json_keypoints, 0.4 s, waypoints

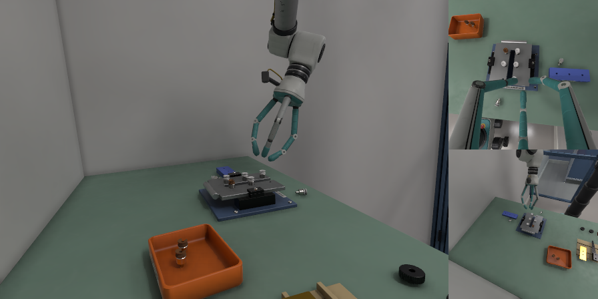R 403 -448 969, 50 6 -86, -42 -86 -31, 29, tips 0 -21 199, 18 11 200, -18 10 200. Base. Camera 723 139 1111, -34 -92 -19, -93 35 -6
{"arm": {"points": [342.9, -455.7, 1073.1, 413.0, -427.2, 976.9, 392.6, -468.9, 962.0], "thumb": [0.0, -20.8, 199.3], "index": [17.9, 10.5, 199.9], "middle": [-17.9, 10.4, 199.5]}, "base": [0.0, 0.0, 0.000]}

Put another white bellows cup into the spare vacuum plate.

{"arm": {"points": [285.2, -420.6, 1031.1, 363.8, -405.5, 938.5, 357.6, -453.5, 938.0], "thumb": [0.0, -20.6, 200.1], "index": [17.9, 10.6, 199.9], "middle": [-18.0, 10.5, 199.5]}}
